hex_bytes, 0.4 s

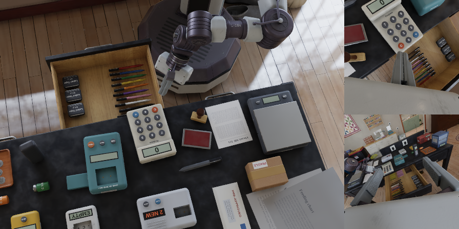R -258 1108 922, 3 16 -99, -100 7 -2, 104. L 40 1321 589, -32 82 -48, -83 0 56, 0. Camera 1537, 5 93 37, 100 -6 0

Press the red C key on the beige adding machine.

8008008008008008000008A6802A13800800800FFF
